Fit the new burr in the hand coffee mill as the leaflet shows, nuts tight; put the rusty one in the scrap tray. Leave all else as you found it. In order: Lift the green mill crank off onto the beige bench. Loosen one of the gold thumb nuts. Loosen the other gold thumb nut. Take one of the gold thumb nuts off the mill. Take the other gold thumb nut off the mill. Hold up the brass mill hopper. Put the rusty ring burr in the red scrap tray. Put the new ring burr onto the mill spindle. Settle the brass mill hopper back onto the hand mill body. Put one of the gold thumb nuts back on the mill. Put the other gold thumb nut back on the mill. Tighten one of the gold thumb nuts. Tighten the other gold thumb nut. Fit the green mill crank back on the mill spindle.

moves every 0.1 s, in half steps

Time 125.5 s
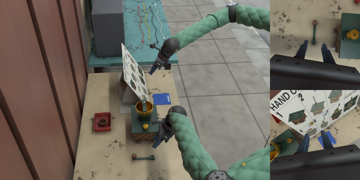C540 R516742585453587516532500595036e645681649 L515776477452587498505505600042e560687360

L506574490516472510500e521568510
L504580496507488505500e514558520
L503570496e509544522
L503550496e505532520
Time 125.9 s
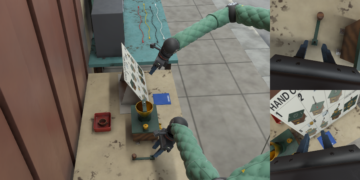C540 R516742586453587516532500595036e645681649 L515792477449586498496500600042e564699361

L502528499e504522516
L502512499e500512513
L504504498
hold
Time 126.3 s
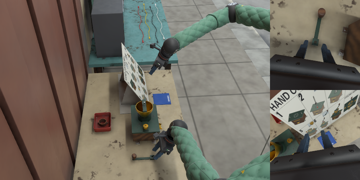C540 R516742585453587516532500595036e645681649 L515796477449586498496500600042e565701362

hold
L501496497
L501498497
L499500498
L497506499
L493512499
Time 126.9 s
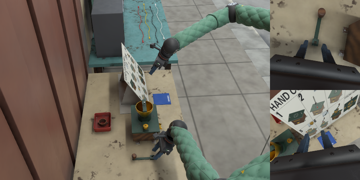C540 R516742586453587516532500595036e645681649 L515796477449586498496500600042e565702362

L490518498
L488520499
L490518498
L495510498
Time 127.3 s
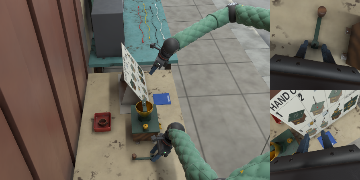C540 R516742586453587516532500595036e645681649 L512801477449586498496500600042e565704364

L498504496
L501500497502498499500
L502498499502498499470
hold
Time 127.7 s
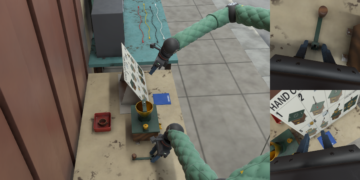C540 R516742586453587516532500595036e645681649 L512802477449586498495500600039e565705364

hold
hold
L501494497
L501486497
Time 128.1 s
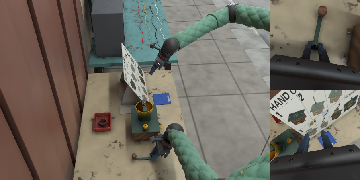C540 R516742586453587516532500595036e645681649 L512802477449586498495500600022e565705364

L501472497e492486506
L504448498e489476501
L504422498e486462494
L502398499e484454490
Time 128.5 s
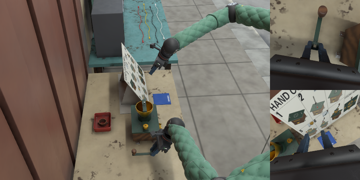C540 R516742586453587516532500595036e645681649 L512789477449586498495499600022e564699362

L500386504e482448496
L496386515e479450508
L493388535e475454526
L491400558e470462551
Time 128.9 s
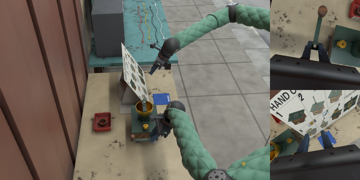C540 R516742586453587516532500595036e645681649 L511766482450586498496499600022e560688361

L488406573e468466570
L486408583e468466579
L486412583
L487416585499502503500
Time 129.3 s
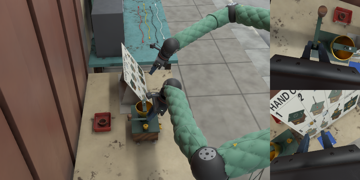C540 R516742586453587516532500595036e645681649 L507748500450586498495500600022e553679375

L486430583
L487448585501500502500
L487472581e488496591
L488488573e492500587
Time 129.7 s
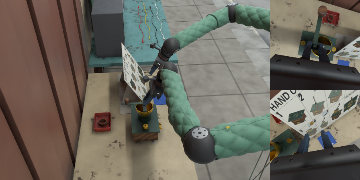C540 R516742586453587516532500595036e645681649 L504739518449586498496500600022e550675393

L491502558e498510571
L495514534e501518551
L498520514e503520532
L501514502e503514519
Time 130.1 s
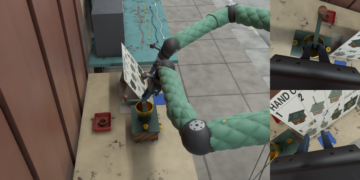C540 R516742586453587516532500595036e645681649 L503743526449586498496500600022e550677402

L503508496
hold
hold
hold
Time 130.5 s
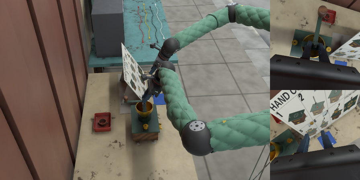C540 R516742586453587516532500595036e645681649 L503744525449586498496500600022e550678402

hold
L504500498
L504502500
L504504498
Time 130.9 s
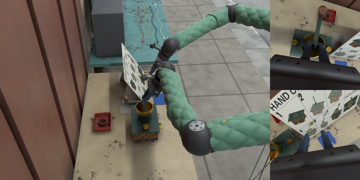C540 R516742586453587516532500595036e645681649 L503745526449586498496500600022e550678402

L504504498
L503506496
L504506498
L501506497
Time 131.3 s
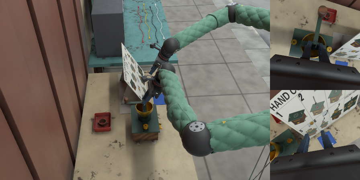C540 R516742586453587516532500595036e645681649 L503747526449586498496500600022e550679402

L502506499
L503506496
L503506496
L503506496
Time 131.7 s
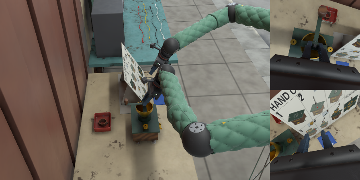C540 R516742586453587516532500595036e645681649 L503749526449586498496500600022e550680402

L502504499
hold
hold
hold
L501500497500502500522
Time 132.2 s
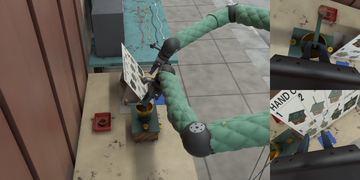C540 R516742586453587516532500595036e645681649 L503749526449586498496500600022e550681403

hold
hold
hold
L505492497
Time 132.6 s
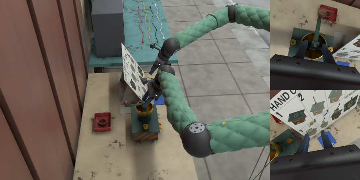C540 R516742586453587516532500595036e645681649 L503750526449586498497500600044e550681402

L508486498
L514478497
L521466498
L530454494
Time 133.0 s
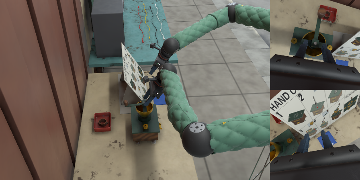C540 R516742586453587516532500595036e645681649 L505746526449586498497500600044e550679402

L541446484
L552444469
L562440455e497476463
L568442443e499474453
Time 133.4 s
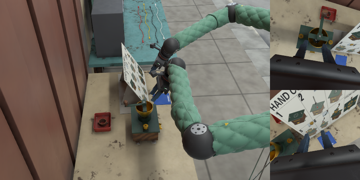C540 R516742586453587516532500595036e645681649 L516735520449586499497500600044e549674394

L569444441e502480454
L560452450e503486461
L541466466e502492477
L525480478e501496493
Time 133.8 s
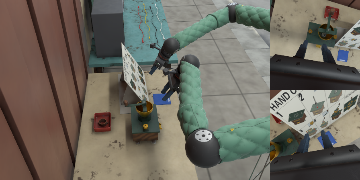C540 R516742585453587516532500595036e645681649 L528725510448586499497500600044e550670385

L511490490
L504496496
hold
hold
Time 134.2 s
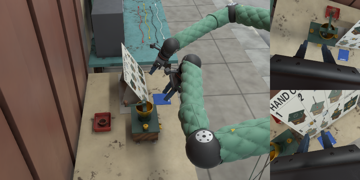C540 R516742586453587516532500595036e645681649 L529724509449586498497500600044e550669384

hold
hold
hold
hold
